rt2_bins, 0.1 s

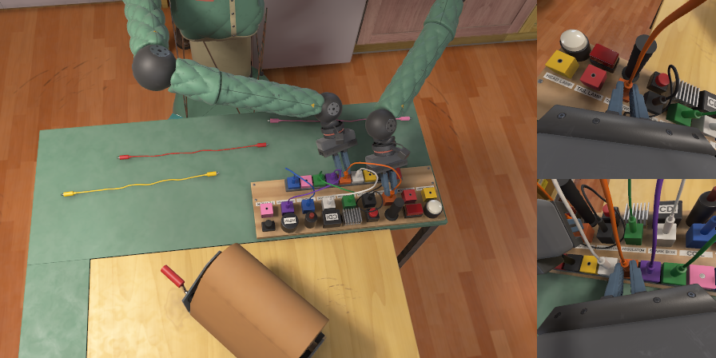R 795 340 65, 68 23 -69, 31 -95 -1, 12. L 875 467 67, 71 15 -69, 21 -98 1, 12. Base. Camera 1468 -5 1451, -43 7 -90, 11 99 2

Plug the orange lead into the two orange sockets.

0 128 128 128 128 128 128 255 128 128 128 128 128 128 255 128 128 128
